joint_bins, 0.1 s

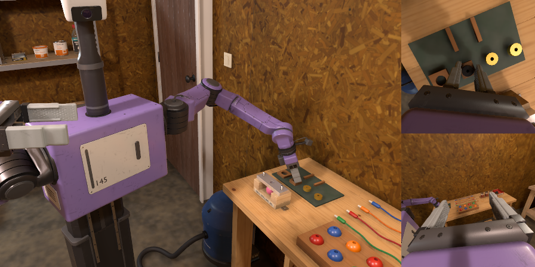R joints 150 98 79 130 126 54 -31, 368 -203 571, 52 85 -7, 86 -52 4, 94. L joints 84 116 71 99 64 55 14, 306 687 37, 27 23 -93, 64 -77 0, 33. Torso joints 813. Base. Camera 841 -365 757, -66 63 -42, 70 72 -2

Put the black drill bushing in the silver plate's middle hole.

128 128 128 128 128 128 128 255 128 128 128 128 128 128 128 13 128 128 128 128
